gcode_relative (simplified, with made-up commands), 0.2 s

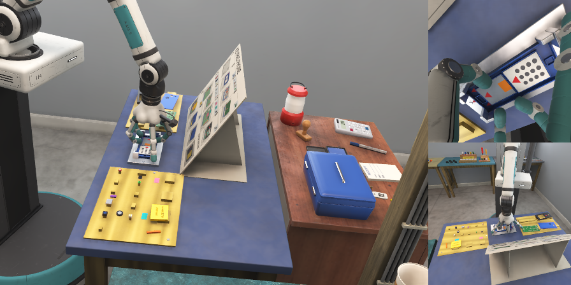R 508 29 18, -6 5 -100, -95 -30 4, 44, tips 0 -30 133, 109 -34 133, 18 24 133, -17 25 133, -108 -35 134. Base. Camera 1024 -1135 786, -21 84 -51, 94 31 12

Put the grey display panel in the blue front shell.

G91 G1 X-0.5 Y-5.7 Z9.2 A1.5 B1.0 C3.5 S44.3
M100 (index) -1.8 -0.1 0.9
